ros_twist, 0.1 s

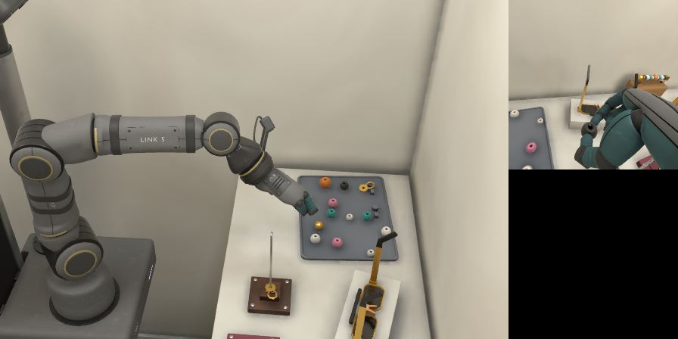R 516 8 996, 33 34 -88, 71 -70 0, 9, tips 15 23 91, 15 51 92, 6 38 53. Base. Camera 489 -868 1824, -6 76 -65, 100 7 0

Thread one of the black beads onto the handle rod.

twist: {linear: {x: -0.103, y: -0.145, z: 0.038}, angular: {x: 0.08, y: 0.00, z: -0.46}}
gripper: {position: 0.000}
thumb: {thumb_x: 0.000, thumb_y: 0.000, thumb_z: 0.000}
index: {index_x: 0.000, index_y: 0.000, index_z: 0.000}
middle: {middle_x: 0.000, middle_y: 0.000, middle_z: 0.000}
cmd_vel: {linear: {x: 0.000, y: 0.000}, angular: {z: 0.00}}
